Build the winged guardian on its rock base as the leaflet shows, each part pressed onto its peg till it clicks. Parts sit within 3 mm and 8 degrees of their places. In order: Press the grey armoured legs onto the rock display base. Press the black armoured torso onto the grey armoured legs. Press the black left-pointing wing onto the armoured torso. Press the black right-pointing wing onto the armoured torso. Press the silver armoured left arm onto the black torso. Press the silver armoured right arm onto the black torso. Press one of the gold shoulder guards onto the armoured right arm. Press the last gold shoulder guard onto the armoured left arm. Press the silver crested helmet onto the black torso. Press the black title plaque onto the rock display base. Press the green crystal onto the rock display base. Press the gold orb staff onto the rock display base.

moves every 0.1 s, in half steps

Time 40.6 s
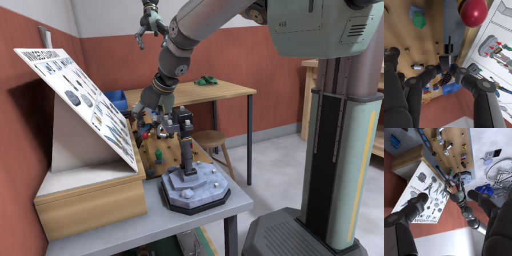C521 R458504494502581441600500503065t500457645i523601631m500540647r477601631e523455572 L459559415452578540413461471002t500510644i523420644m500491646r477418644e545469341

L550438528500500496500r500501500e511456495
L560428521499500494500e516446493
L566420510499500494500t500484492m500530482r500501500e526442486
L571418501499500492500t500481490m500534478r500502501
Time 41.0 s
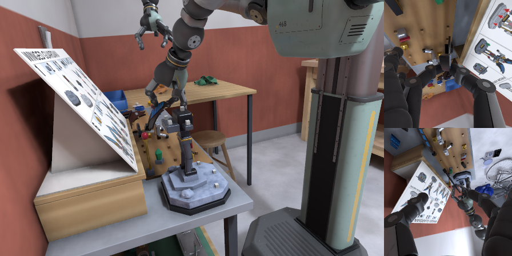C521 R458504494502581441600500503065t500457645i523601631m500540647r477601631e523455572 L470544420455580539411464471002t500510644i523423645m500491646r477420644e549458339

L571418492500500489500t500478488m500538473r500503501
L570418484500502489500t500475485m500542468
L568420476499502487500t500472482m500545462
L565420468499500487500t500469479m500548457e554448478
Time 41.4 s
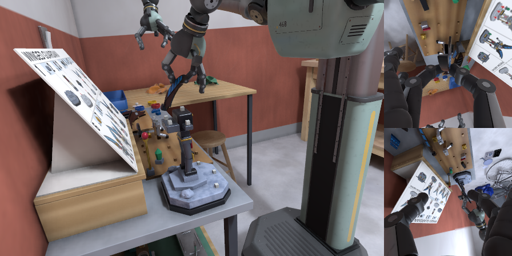C521 R458504494502581441600500503065t500457645i523601631m500540647r477601631e523455572 L485527417461584539409471472001t500509643i523423645m500491646r477423645e559447333

L561418461500500485500t500470480
L555422453499500483500
L548428441499500483500
L538432428498500481500
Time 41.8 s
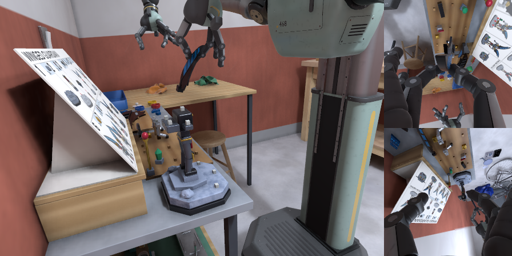C521 R458504494502581441600500503065t500457645i523601631m500540647r477601631e523455572 L498510408471588538406481472000t500509643i523423645m500491646r477423645e573438328

L525440419498502481500
L512448411499502478500e533476496
L498462404499500478500
L484474402498500481500
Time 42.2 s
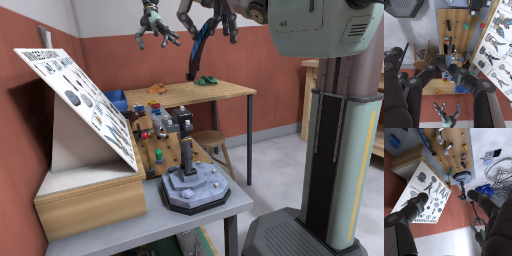C521 R459504493502581441600500503065t500457645i523601631m500540647r477601631e523455572 L501499389484591538404495472000t500509643i523423645m500491646r477423645e581434326

L471490401498500481500
L462502401497500484500
L456514408498500486500
L456522417499500487500t500471481m500549456
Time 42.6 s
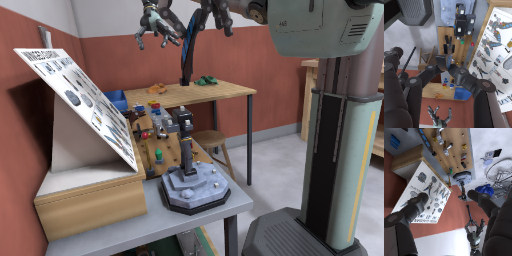C521 R458504493502581441600500503065t500457645i523601631m500540647r477601631e523455572 L494500368496593537404506473000t500509643i523423645m500491646r477423645e574431332

L459528429498500490500
L465532441497500493500
L476534462498500495500t500474484m500546461
L487534475t500478488i500502501m500541469r500502501
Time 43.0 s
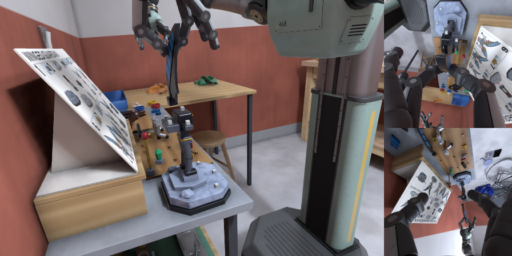C521 R458504494502581441600500503065t500457645i523601631m500540647r477601631e523455572 L486506356502593537405513473000t500509643i523423645m500491646r477423645e562432340

L497526488t500483492i500505502m500535477r500505502
L502516495t500489495i500504502m500528483r500504502
Li500501500r500501500
Li500498499r500498499
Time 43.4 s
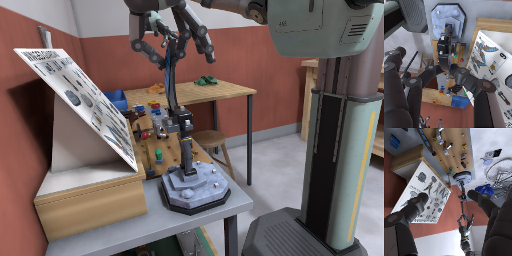C521 R459504493502581441600500503065t500457645i523601631m500540647r477601631e523455573 L485511354502593536405513472002t500510643i523426647m500491646r477426647e561435339

hold
hold
L504502500501502502500t500487494i500498499r500498499
L505506502501502506500
L505508502500504511500
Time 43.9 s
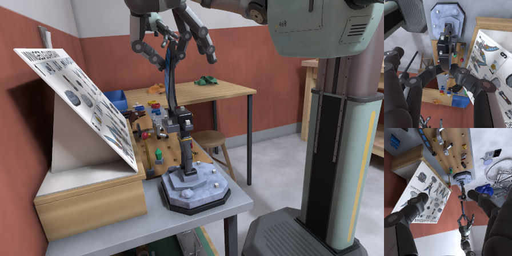C521 R458504494502581441600500503065t500457645i523601631m500540647r477601631e523455572 L485512355500593536404511473002t500510643i523424645m500491646r477424645e562435337

L506508504500504513500
L504506505500502509500
L503504501
L503504501
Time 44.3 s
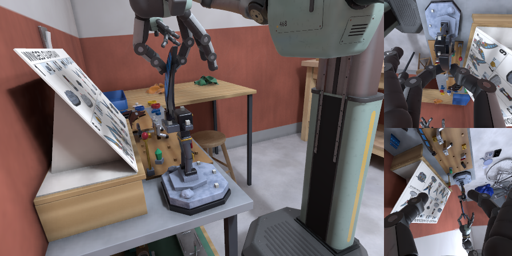C521 R459503493502581441600500503065t500457645i523601631m500540647r477601631e523455572 L485513355495593536403505475002t500510643i523423645m500491646r477423645e566437333

L503506501
L502508499
L504510498
L504508498
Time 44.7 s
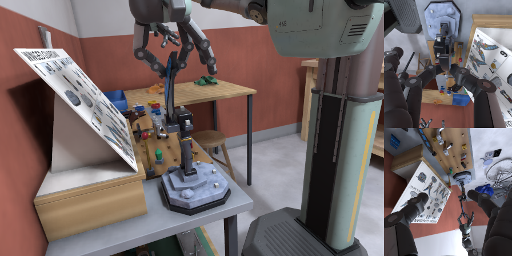C521 R458504494502581441600500503065t500457645i523601631m500540647r477601631e523455572 L485515355495593536403505475002t500510643i523423645m500491646r477423645e566438333

hold
hold
L503510503
L502520504e496506500
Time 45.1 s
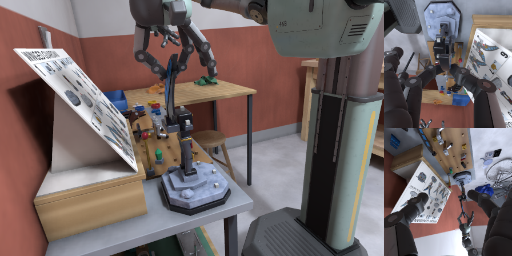C521 R458504494502581441600500503065t500457645i523601631m500540647r477601631e523455572 L485516355495593536403505475001t500510643i523423645m500491646r477423645e566439332

L502528505t500486494i500499500m500530481r500499500
L503536507t500483492m500535476
L501538508t500478488m500537475
Lt500474485m500540472
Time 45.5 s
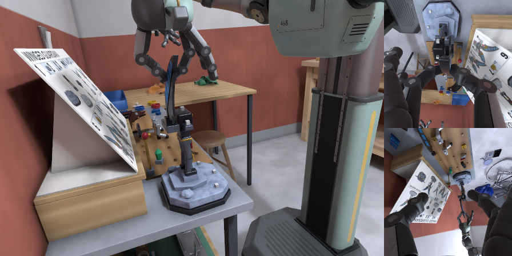C521 R459503493502581441600500503065t500457645i523601631m500540647r477601631e523455572 L485517355494593536403503475001t500510642i523422645m500491644r477422645e566439332

L504524505t500472483m500544467
L505512502t500469480m500547462
L505502502
L504494500
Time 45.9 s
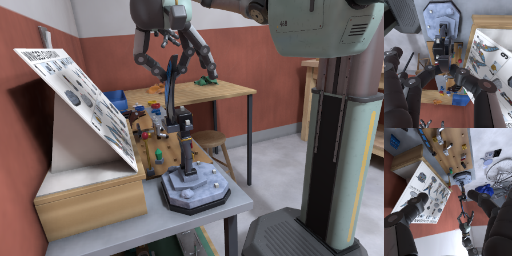C521 R458504493502581441600500503065t500457645i523601631m500540647r477601631e523455572 L485517355495593536403505475000t500509642i523422645m500491645r477422645e566438333

L504494500m500547461
hold
Lt500471482i500501501m500545464r500501500
Lt500470481m500546463
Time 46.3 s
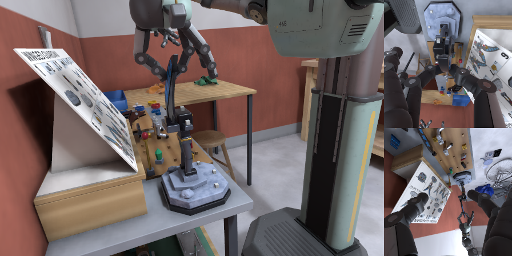C521 R458504494502581441600500503065t500457645i523601631m500540647r477601631e523455573 L485517355496593536403505475001t500510643i523422645m500491645r477423645e566438333

Rt500502500i500502498m500498500r500502498 Lt500475486m500539473
R502500499499502498500t500505500m500495500 L504498500t500491496i500500499m500515493r500499500
R500504500500506496500t500508500m500491500 L504500500t500500499m500501500
R499508498501510488500t500511500i500502498m500489500r500502498 Lt500500499i500499499m500499500
R497514497502514481500t500512500m500489500 Lt500500499
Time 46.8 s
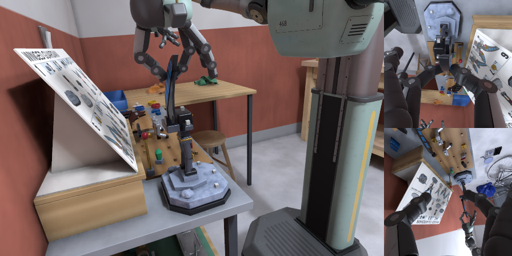C521 R458505493503581441600495499051t500464645i523600631m500532647r477600631e522455572 L485516355495593536403505475005t500512643i523423645m500490646r477422645e566438332

R492520497504518474500t500512500m500489500 Lt500500499m500500499
R489524496504524470500t500512500m500488500 Lt500502499m500498499
R489528494503530463500t500505499m500494499 Lt500508501i500492496m500492500r500492496
R487532495503534459500t500517494i500500499m500476490r500500499 Lt500514502i500487493m500486501r500486492
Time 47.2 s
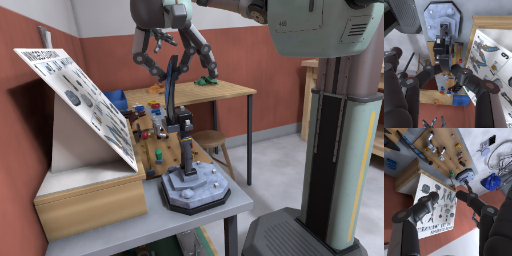C521 R455510492512581442594473481026t500476645i523600632m500520646r477600632e517454567 L485517355495593536403505475010t500515643i523420644m500487645r477420644e566438332

R484536494506534455500t500503500i500503498m500498500r500503498e459496457 L502492499t500515502i500483490m500486501r500486492
R484538494505536454500t500503500m500497500e457498454 L502486499t500515501m500487501r500487491
R484538494505536454500t500513496i500501499m500485494r500501499 L504474498i500491494m500491501r500488491
R485538496505536454500t500499500i500503497m500502501r500503497 L505462498i500493495
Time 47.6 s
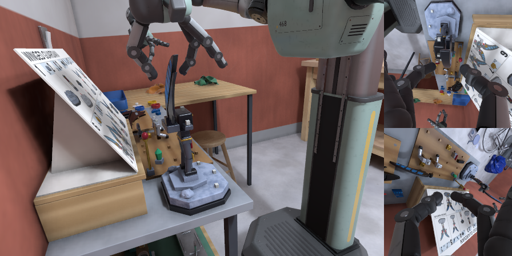C521 R451518491524577441571444457006t500484643i523600632m500508643r477600632e508454557 L485514355495593536403505475042t500531645i523404634m500471647r477403634e566437333

R487536495505536454500t500496502i500504497m500509504r500504497 L509450491501498502500i500494495m500497500
R486538493505538454500t500493503i500504496r500504496 L517444484504494505500r500498498
R486538493506538455500m500507502 L529444467510486507500
R488538492505538454500e466528454 L540450453512480508500r500499499
